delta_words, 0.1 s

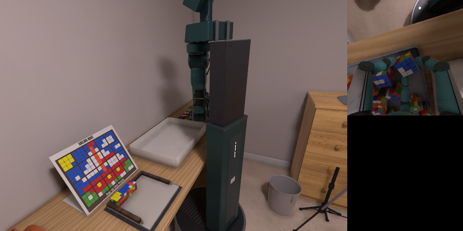R 292 617 1303, 0 100 -1, -96 0 -27, 49, tips 0 -33 152, 28 16 153, -29 16 152. Base. Camera 1443, -3 38 93, 100 7 0

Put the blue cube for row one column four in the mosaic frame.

R right 0 tipaway 0 close 18t500508498i489494497m510494497 B500500500
